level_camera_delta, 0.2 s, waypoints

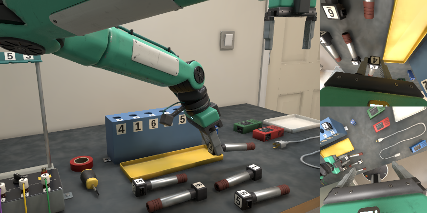R 344 15 734, 0 100 0, 97 0 26, 110. L 140 275 659, 39 91 13, -31 -1 95, 34. Camera 344, 0 24 97, 100 1 0

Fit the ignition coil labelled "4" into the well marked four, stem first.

R500500500500500500500 L476462505498502515466
